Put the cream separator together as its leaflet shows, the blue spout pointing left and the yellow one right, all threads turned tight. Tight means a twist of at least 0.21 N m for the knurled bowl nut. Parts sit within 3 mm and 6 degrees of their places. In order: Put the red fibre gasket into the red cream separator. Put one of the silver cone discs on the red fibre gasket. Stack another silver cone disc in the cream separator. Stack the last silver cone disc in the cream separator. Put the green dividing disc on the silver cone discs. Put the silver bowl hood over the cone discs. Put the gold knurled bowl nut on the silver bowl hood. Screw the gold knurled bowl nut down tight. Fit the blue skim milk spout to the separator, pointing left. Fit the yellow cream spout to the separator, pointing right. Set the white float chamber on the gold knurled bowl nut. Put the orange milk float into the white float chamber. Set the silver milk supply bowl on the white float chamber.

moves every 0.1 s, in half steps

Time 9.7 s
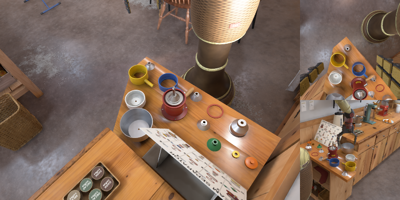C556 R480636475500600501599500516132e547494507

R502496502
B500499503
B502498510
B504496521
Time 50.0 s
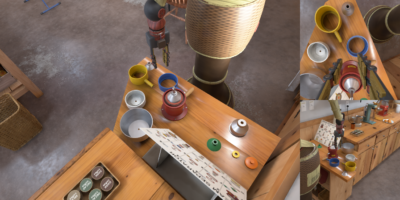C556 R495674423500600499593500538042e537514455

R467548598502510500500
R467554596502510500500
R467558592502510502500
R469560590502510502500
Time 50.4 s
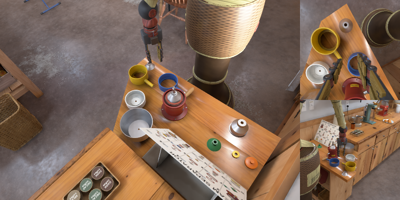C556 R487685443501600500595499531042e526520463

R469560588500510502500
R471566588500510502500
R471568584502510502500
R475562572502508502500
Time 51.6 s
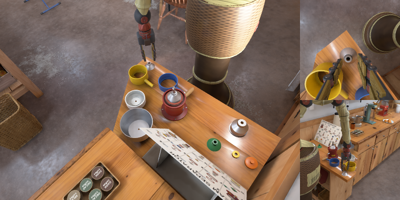C556 R477708468500600500598500521042e507540476

R492542494
R496544494
R500528498
R504510500
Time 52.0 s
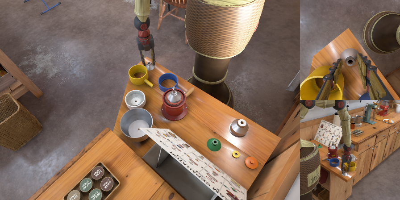C556 R476717467501600500598499521042e504547475

hold
hold
hold
hold
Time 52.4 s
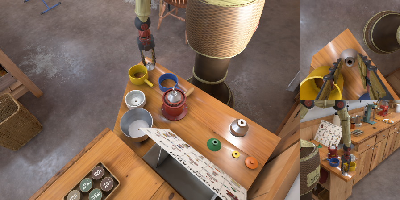C556 R476717467500600500598500521042e504547475

hold
hold
R502498500
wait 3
R502496500500500500474
hold
hold
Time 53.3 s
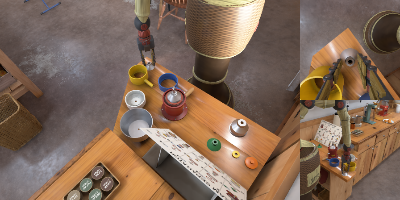C556 R476717466500600500598500521042e504548475

hold
hold
hold
hold
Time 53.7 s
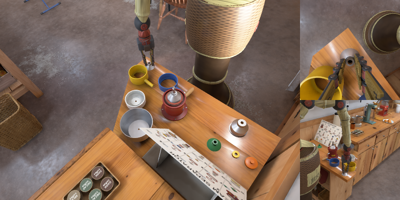C556 R476717466500600500598500521023e504548475

hold
hold
hold
R504486500
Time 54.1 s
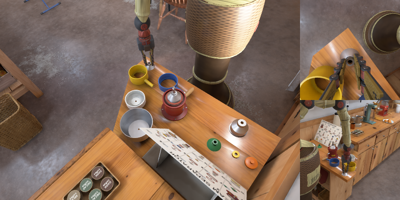C556 R476717467500600500598500521022e504548475

R504462500
R504432492
R510410482
R518402466
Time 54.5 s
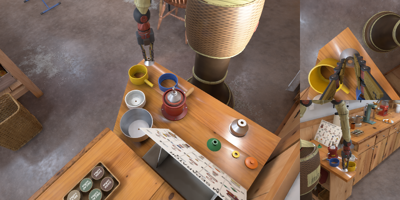C556 R477703464499600500598501521022e509537475

R521404452
R525412440
R527420432
R531428426
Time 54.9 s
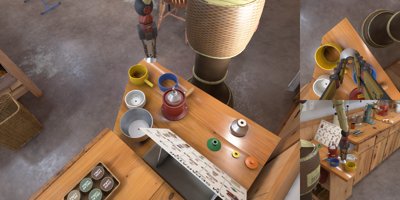C556 R482685451499600500598501521022e521522470

R533432422
R537438417
R537444413
R539450411
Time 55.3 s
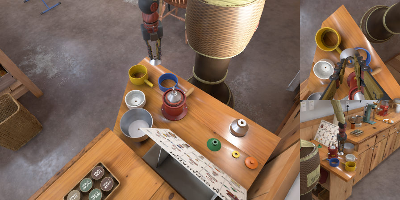C556 R490673434499600500598501521022e532514463

R539454409
R539458407
R539462405
R541468403
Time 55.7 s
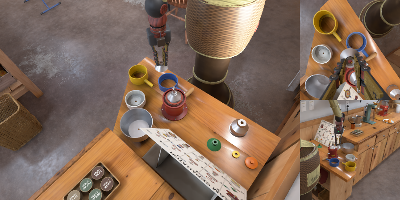C556 R498665414499600501598500521022e541510455

R543472401
R543480401
R543488401
R539502409
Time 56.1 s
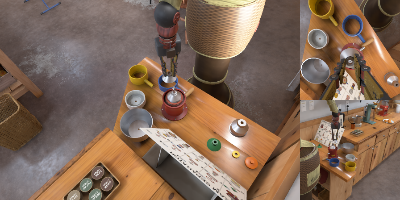C556 R506662394500600501598500521022e547511446

R531520430
R519532456
R510534482
R502524498
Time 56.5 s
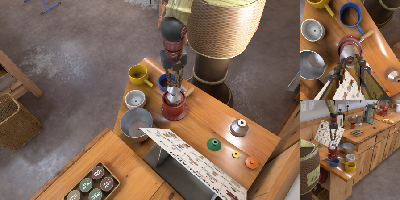C556 R510669385500600501598500521022e547517438

hold
hold
hold
hold
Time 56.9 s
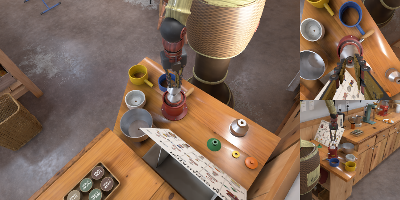C556 R509669385500600500598500521022e547518438

R502500502
R502504502
R500508502
R500508502
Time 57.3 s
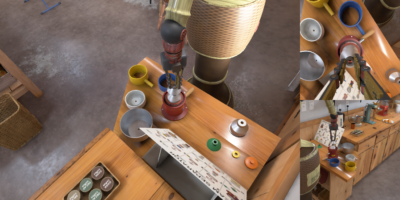C556 R509671385500600500598500521022e547518437

R500506502
R502506502
R502506502
R502506502
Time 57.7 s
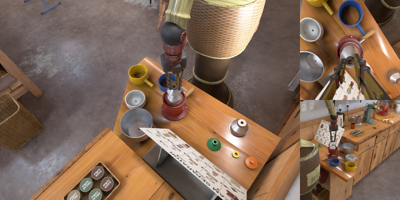C556 R509673385500600500598500521022e546520436

R500504502
hold
hold
R502496502
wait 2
R500506502
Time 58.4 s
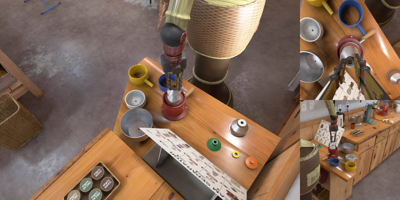C556 R510674385500600500598500521022e546520436

R500516502
R502526502
R500528500
R500524502
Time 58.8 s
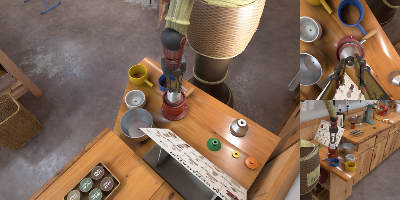C556 R509679385500600500598500521022e544524434

R502518502
R502512502
R502506502
hold
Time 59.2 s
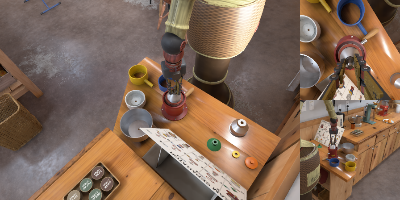C556 R509682385500600500598500521022e543526433

hold
R502500502500500500520
hold
hold
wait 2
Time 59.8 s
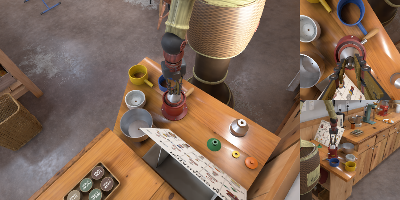C556 R509682385500600500598500521025e543526433

hold
hold
hold
R502482502
